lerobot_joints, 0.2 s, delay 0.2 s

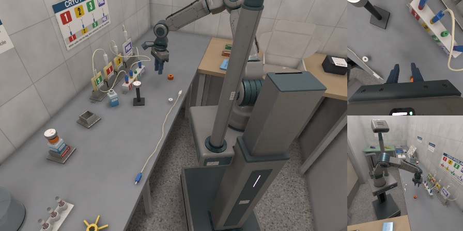R joints -1 41 59 104 -37 54 -42, 412 360 105, -3 10 -99, 90 44 1, 32. Torso joints 516. Base. Camera -594 397 711, 72 -9 -69, -10 -99 3
{"j1.pos": -1.0, "j2.pos": 40.7, "j3.pos": 59.1, "j4.pos": 104.2, "j5.pos": -36.6, "j6.pos": 54.3, "j7.pos": -41.9, "grip.pos": 29, "t1.pos": 515.7, "forward.pos": 0.0, "left.pos": 0.0, "turn_left.pos": 0.0}

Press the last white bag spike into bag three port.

{"j1.pos": -6.0, "j2.pos": 35.9, "j3.pos": 56.5, "j4.pos": 111.8, "j5.pos": -44.3, "j6.pos": 57.7, "j7.pos": -43.1, "grip.pos": 29, "t1.pos": 515.7, "forward.pos": 0.0, "left.pos": 0.0, "turn_left.pos": 0.0}
